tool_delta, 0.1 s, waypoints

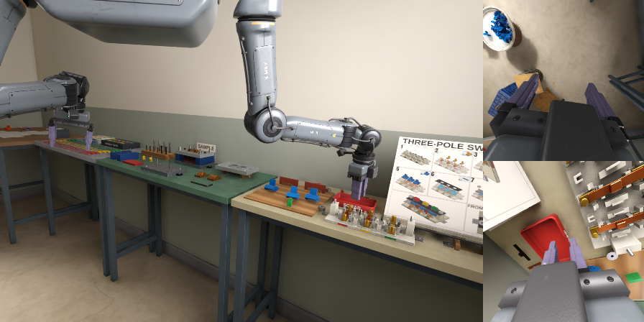R 426 275 840, 10 98 17, -75 18 -63, 26. L -591 156 872, -21 97 10, 90 15 41, 94. Base. Camera 334, 1 21 98, 100 -5 0

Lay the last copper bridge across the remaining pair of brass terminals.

R451446512501499411500 L500500500 B500500500
